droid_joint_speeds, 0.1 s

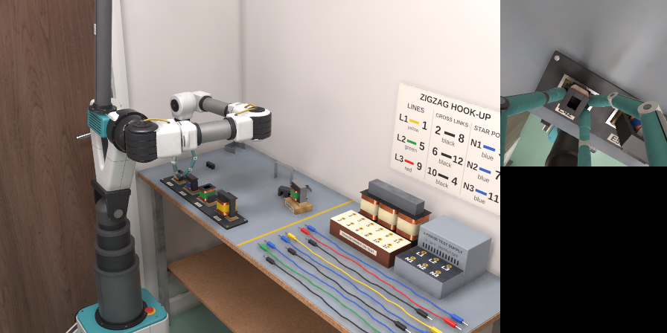R joints 95 12 -92 111 -90 84 7, 337 114 847, -5 7 -100, 3 -100 -7, 24, tips 0 -32 201, 10 7 200, -8 6 199. Torso joints 269. Base. Camera -622 -1761 1837, 51 75 -42, 82 -57 0

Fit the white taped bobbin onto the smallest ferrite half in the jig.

[0.06, 0.01, 0.06, 0.02, 0.08, 0.05, 0.01, 0.85, 0.000, 0.000, 0.000, 0.000, 0.000, 0.000, 0.000, 0.000, 0.000, 0.000, 0.000, 0.000, 0.00]
